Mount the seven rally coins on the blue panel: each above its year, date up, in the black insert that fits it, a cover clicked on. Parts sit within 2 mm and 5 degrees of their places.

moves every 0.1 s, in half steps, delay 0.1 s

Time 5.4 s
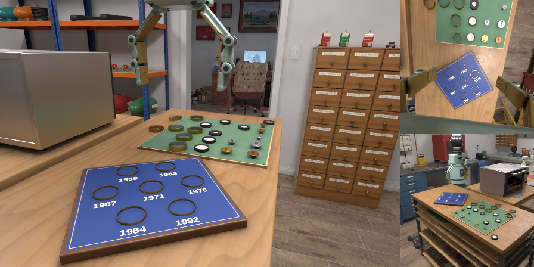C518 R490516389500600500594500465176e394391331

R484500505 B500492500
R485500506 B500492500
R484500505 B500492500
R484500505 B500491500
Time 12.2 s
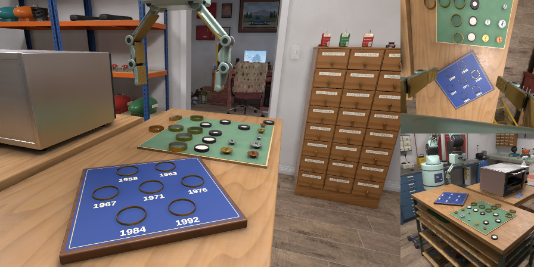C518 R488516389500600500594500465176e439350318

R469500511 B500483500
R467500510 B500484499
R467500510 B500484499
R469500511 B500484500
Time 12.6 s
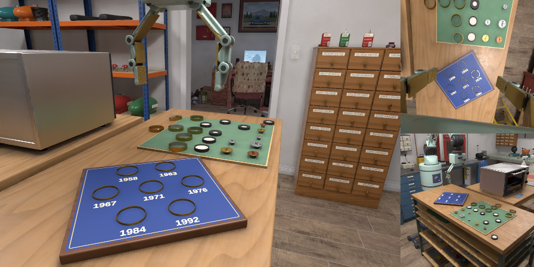C518 R488516389500600500594500465176e442349317

R471502511 B500484501
R471502511 B500484500
R469500511 B500484499
R470500509 B500485500
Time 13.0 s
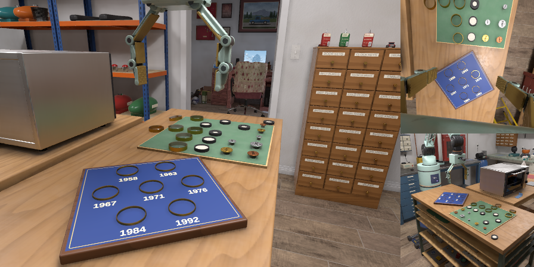C518 R488516389500600500594500465176e446349316

R473500508 B500485500
R472500510 B500486500
R472500510 B500486500
R475498509 B500486500
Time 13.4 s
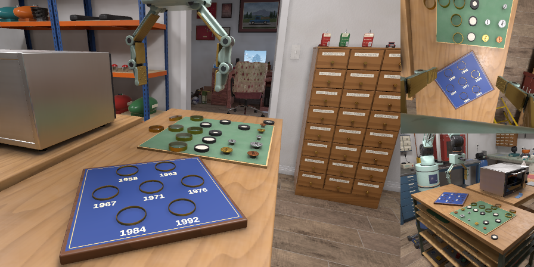C518 R488516389500600500594500465176e448348315

R475500509 B500486500
R475500509 B500487500
R473500508 B500487500
R475500509 B500488500
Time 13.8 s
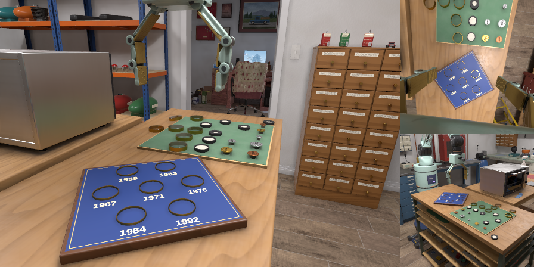C518 R488516389500600500594500465176e450348315

R478500506 B500488500
R477500508 B500488500
R477500508 B500488500
R480500507 B500489500
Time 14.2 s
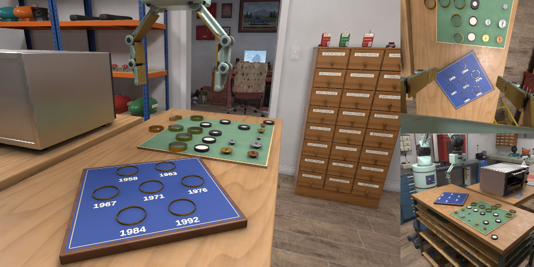C518 R488516389500600500594500465176e452347314

R480500507 B500489500
R480500507 B500490500
R481500506 B500490500
R481500506 B500490500
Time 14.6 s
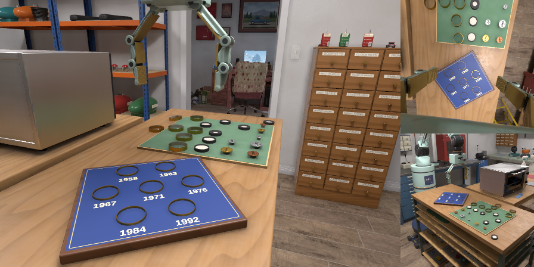C518 R488516389500600500594500465176e454347314

R481500506 B500490500
R483500507 B500491499
R483500507 B500492500
R485500506 B500492500
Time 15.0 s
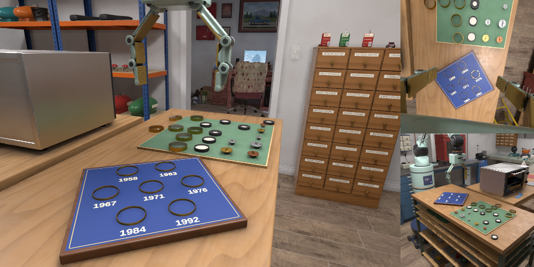C518 R488516389500600500594500465176e455347313

R486500504 B500492500
R486500504 B500493500
R486500504 B500494500
R485500506 B500494500
